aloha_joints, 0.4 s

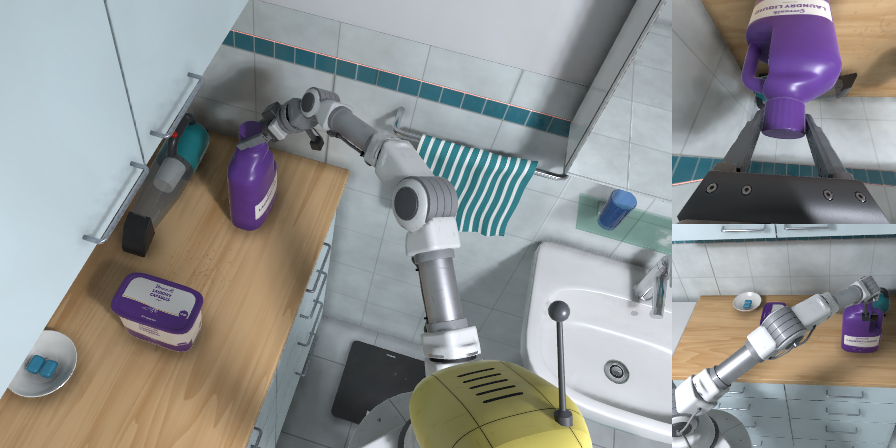R joints 20 58 30 55 7 39 -51, 792 20 266, 55 40 -73, -59 81 0, 56. Torso joints 418. Camera -150 408 1388, 47 -33 -82, -47 -88 8
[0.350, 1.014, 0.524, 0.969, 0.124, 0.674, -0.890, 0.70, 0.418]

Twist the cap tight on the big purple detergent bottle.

[0.217, 0.918, 0.306, 1.137, 0.133, 0.441, -0.547, 0.58, 0.417]
